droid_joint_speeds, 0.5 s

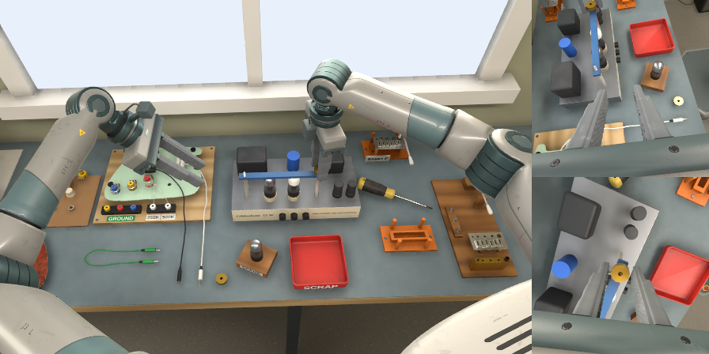R joints 79 3 -76 69 -105 98 139, 675 56 169, 0 0 -100, -97 -25 0, 34. L joints 60 58 -48 88 -70 86 -63, 619 332 230, 1 -65 -76, -100 -2 0, 38. Torso joints 797. Base. Camera 39 163 957, 61 2 -79, 0 -100 -3

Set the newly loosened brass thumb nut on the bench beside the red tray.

[0.02, 0.00, -0.04, 0.00, 0.04, -0.03, -0.58, 1.00, 0.00, 0.00, 0.00, 0.00, 0.00, 0.00, 0.00, 0.70, 0.000, 0.000, 0.000, 0.000]
